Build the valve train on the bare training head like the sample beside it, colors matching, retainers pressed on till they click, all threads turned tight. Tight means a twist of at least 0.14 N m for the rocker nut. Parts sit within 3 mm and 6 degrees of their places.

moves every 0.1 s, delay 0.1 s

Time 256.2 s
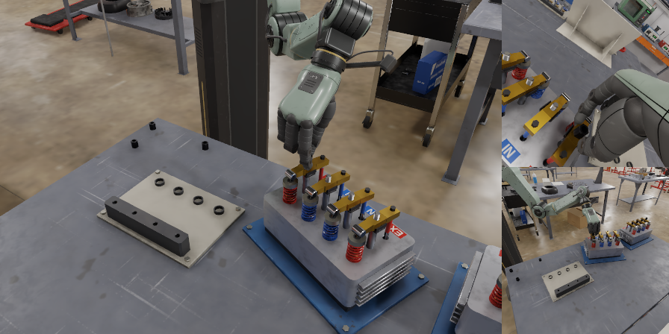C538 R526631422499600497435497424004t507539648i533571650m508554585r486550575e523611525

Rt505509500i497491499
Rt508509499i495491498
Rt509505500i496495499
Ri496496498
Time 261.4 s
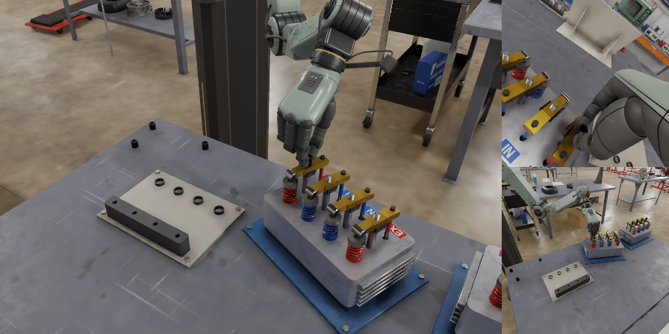C538 R526631422499600497435497424004t519540649i522571651m508554585r486550575e523611525

Rt501495499
Rt495497499i503502499
Rt489501500i509499500
Rt486506500i513495500
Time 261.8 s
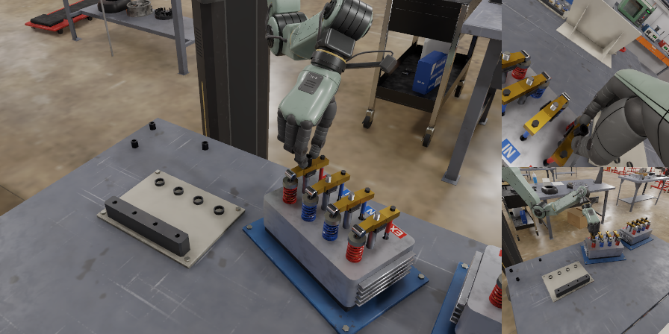C538 R526631422499600497435497424010t518535648i523574650m508554585r486550575e523611525

Rt488508500i511493500
Rt495509500i504492500
Rt503509500i498491499
Rt508510499i495490498
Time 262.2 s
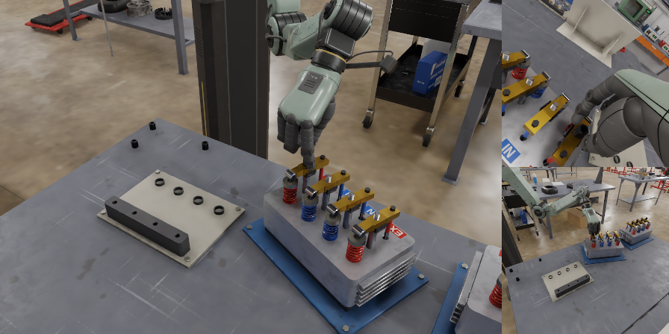C538 R526631422499600497435497424000t505543648i535567650m508554585r486550575e523611525

Rt509505500i496494498
hold
Rt508504499i496496498
Rt509504499i496496498
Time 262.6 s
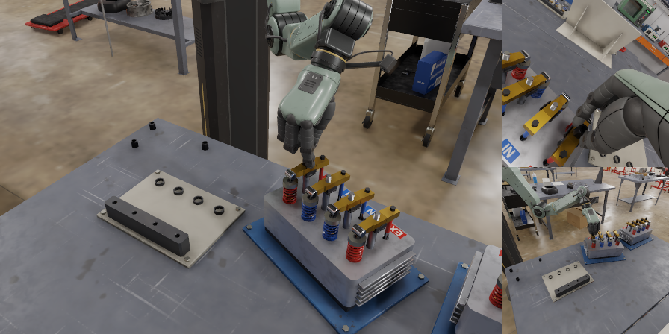C538 R526631422499600497435497424000t508545649i532565650m508554585r486550575e523611525

Rt510504498i495496497
Rt510505498i494495497
Rt510506498i494494497
Rt510507498
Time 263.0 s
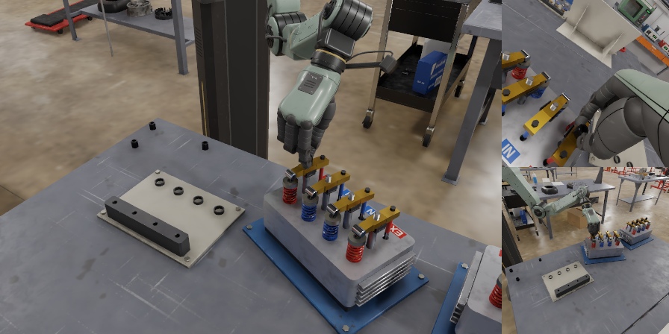C538 R526632422499600497435497424002t513541649i526569650m508554585r486550575e523611525

Rt509509498i498492498
Rt505500500i499501500
Rt503497500i499503500
Rt501495499i499504499
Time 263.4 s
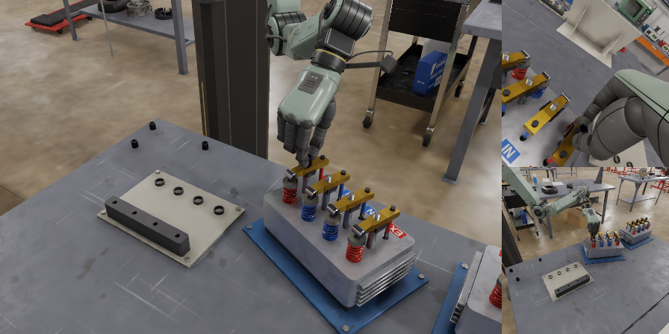C538 R526631422499600497435497424005t520539649i522572650m508554585r486550575e523611525

Rt498496499i502503499
Rt491499500i507500500
Rt486504500i512496500
Rt486508500i512493500
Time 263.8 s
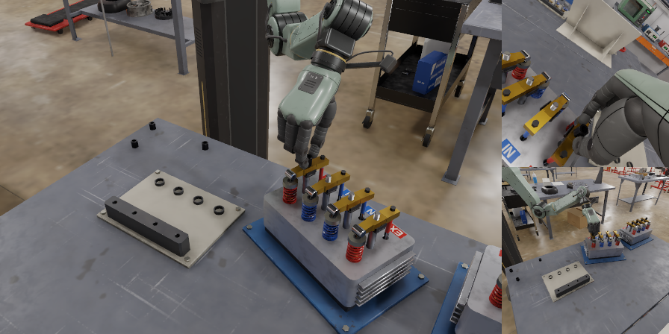C538 R526631422499600497435497424010t515535649i526574650m508554585r486550575e523611525

Rt492509500i507493500
Rt501509499i501492499
Rt507509499i496491498
Rt508509499i494491498
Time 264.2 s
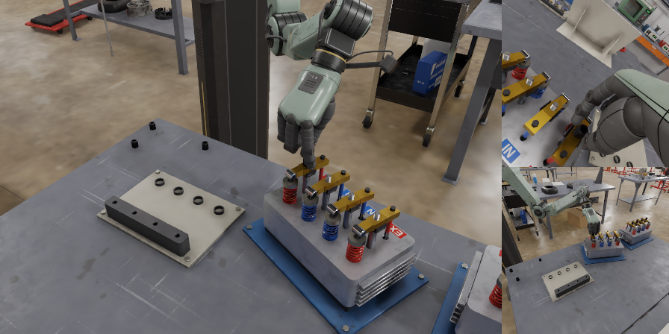C538 R526631422499600497435497424000t506545648i535565649m508554585r486550575e523611525

Rt508504500i496495499
Rt508504500i496496499
Rt509504499i497496498
Rt510504498i496496497
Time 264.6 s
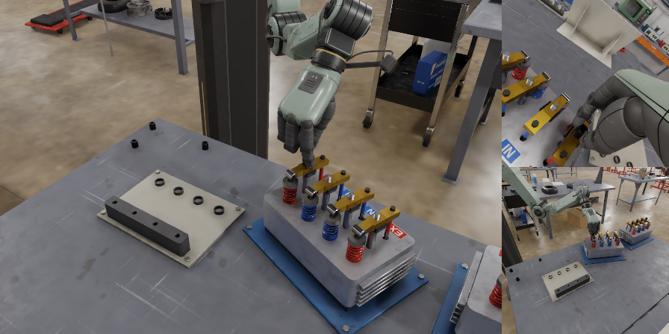C538 R526631422499600497435497424000t508544649i531566650m508554585r486550575e523611525

Rt510505498i495495497
Rt510506498i494495497
Rt511507498i495494497
hold
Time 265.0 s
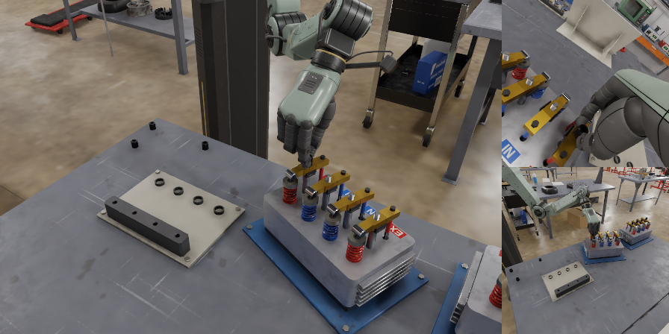C538 R526631422499600497435497424002t514541649i525570650m508554585r486550575e523611525

Ri499492498
Rt503498500i498502500
Rt502495500i498504500
Rt500495500i500504500
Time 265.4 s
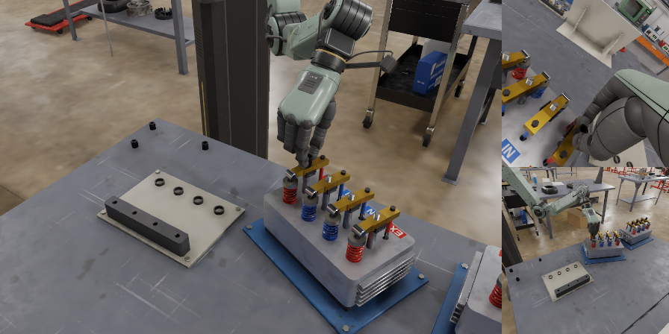C538 R526631422499600497435497424005t520539649i521572650m508554585r486550575e523611525

Rt494498500i505502500
Rt488502500i511498500
Rt486507500i513494500
Rt490508499i510492499
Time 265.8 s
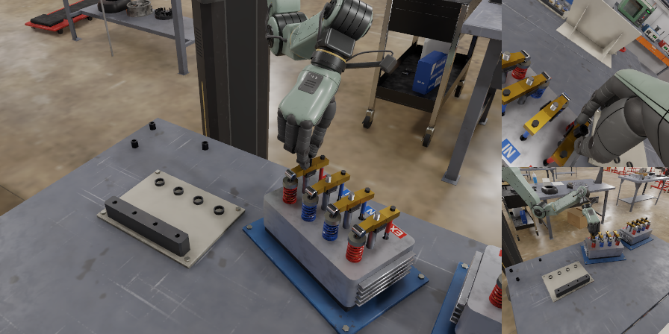C538 R526631422499600497435497424008t512536649i529574650m508554585r486550575e523611525

Rt497509499i503492499
Rt504509499i497491498
Rt508509499i495491498
Rt508505500i495495499
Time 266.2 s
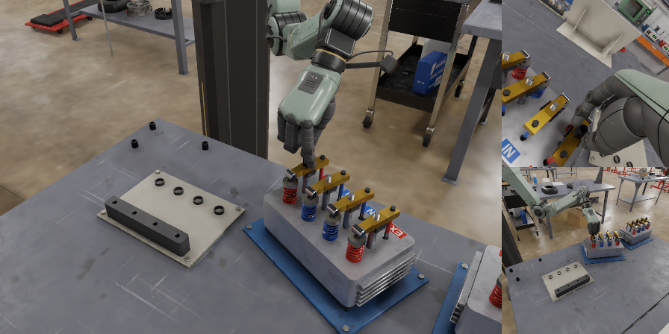C538 R526631422499600497435497424000t507545648i534564649m508554585r486550575e523611525

Rt508504500
Rt508504499i496496498
Rt509504499i496496498
Rt510505498i495495497
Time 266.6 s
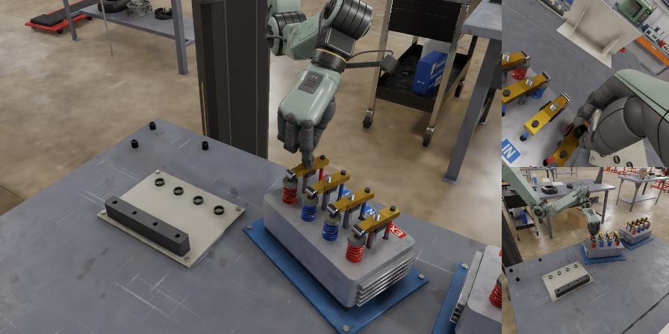C538 R526631422499600497435497424000t509544649i530566650m508554585r486550575e523611525

Rt511505498i495495497
Rt511507498i495494497
Ri496493497
Rt508509497
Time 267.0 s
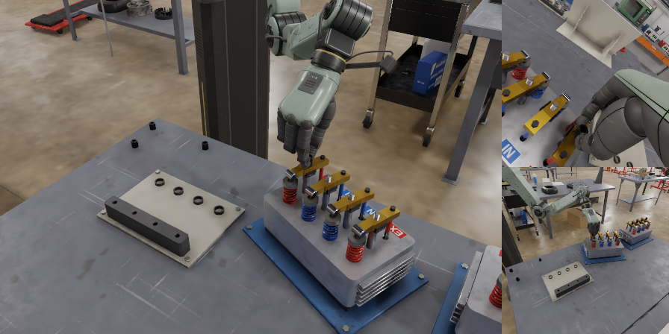C538 R526631422499600497435497424003t516540649i524570650m508554585r486550575e523611525

Rt504499499i498501500
Rt503496499i500503500
Rt501495500i499504500
Rt497497500i503503500
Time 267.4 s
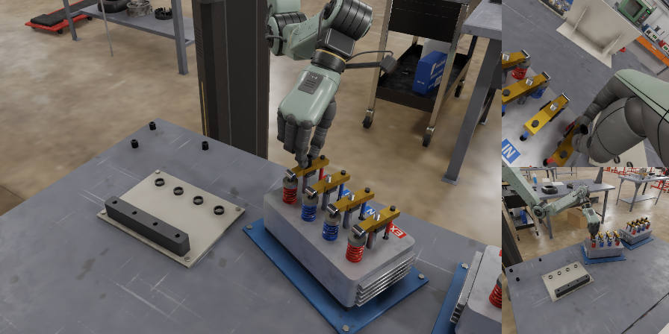C538 R526631422499600497435497424007t520537648i521573650m508554585r486550575e523611525

Rt490500500i508500500
Rt486505500i513495500
Rt487508500i512493500
Rt494509500i506492499
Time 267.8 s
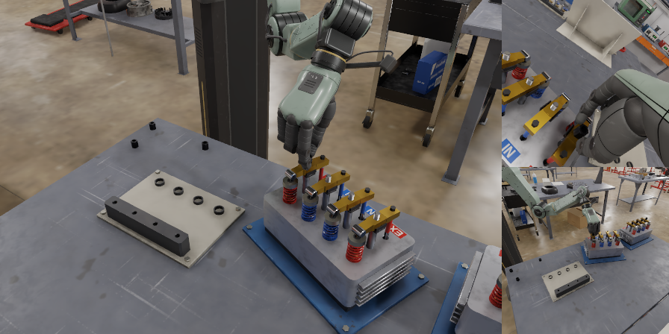C538 R526631422499600497435497424006t509538648i532572650m508554585r486550575e523611525

Rt502509500i499492499
Rt507509499i495491498
Rt509506500
Ri496495498
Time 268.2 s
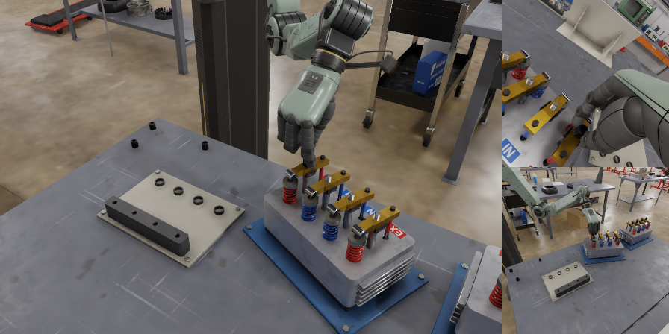C538 R526631422499600497435497424000t507546648i533564650m508554585r486550575e523611525

Rt508504499i496496498
Rt509504499i496496498
Rt509505498i495495497
Rt510505498i495495497
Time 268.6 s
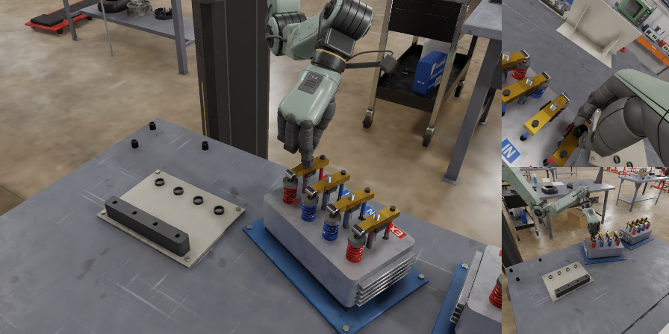C538 R526631422499600497435497424000t510543649i530567650m508554585r486550575e523611525

Rt511506497i495494497
Ri495493497
Rt509508498i497492498
Rt505500500i498500500
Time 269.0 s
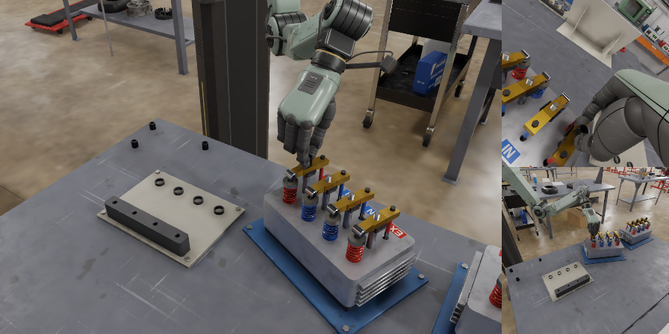C538 R526632422499600497435497424004t517540648i522570650m508554585r486550575e523611525

Rt503498500i500502500
Rt501496500i499504500
Rt499496500i501503500
Rt493499500i506501500
